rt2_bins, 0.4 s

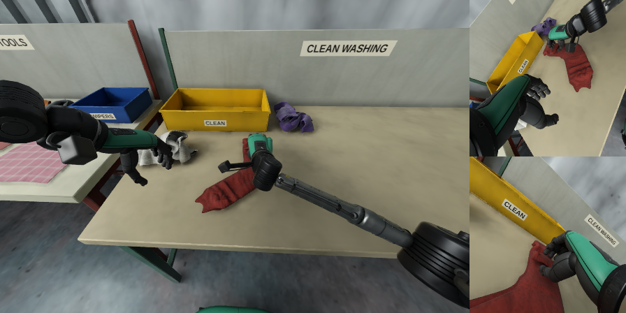R 614 -34 855, 56 2 -83, 83 2 56, 25, tips 15 27 124, 21 67 125, 4 67 125, -12 66 122, -27 68 110. L 418 211 952, -1 0 -100, -83 55 0, 48, tips 15 -15 125, 21 -79 125, 4 -78 125, -13 -79 122, -27 -81 109. Base. Head 3 32. Camera 177 5 1235, 73 4 -68, 5 -100 -1

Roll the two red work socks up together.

0 127 128 133 127 137 128 155 128 121 128 128 135 128 128 135 128 128 136 128 128 136 128 128 128 128 128 128 128 126 128 128 128 128 128 128 128 128 128 128 128 128 128 128 128 128 128 128 128 128
